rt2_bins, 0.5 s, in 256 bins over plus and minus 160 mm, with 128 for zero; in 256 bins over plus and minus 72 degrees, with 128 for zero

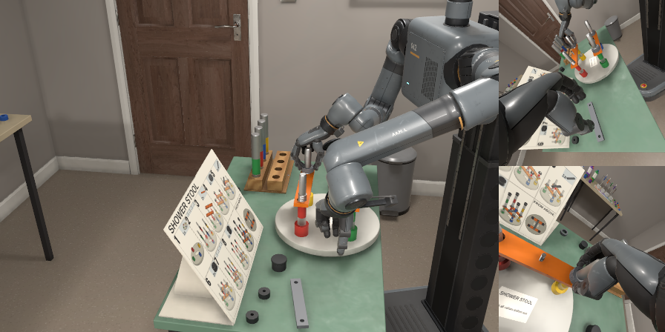R 426 -83 169, 0 1 -100, 90 -44 0, 30, tips 16 23 123, 26 70 124, 6 70 124, -14 42 57. L 485 400 232, 1 0 -100, 0 100 0, 49, tips 17 -14 123, 27 -79 125, 6 -79 125, -13 -40 67. Base. Camera 801 1314 916, -12 -88 -46, -99 15 -3

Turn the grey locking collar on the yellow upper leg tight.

0 129 129 128 129 128 111 216 129 128 128 128 128 128 128 128 128 128 128 128 128 128 128 128 128 128 125 128 128 128 128 128 128 128 128 128 128 128 128 128 128 128
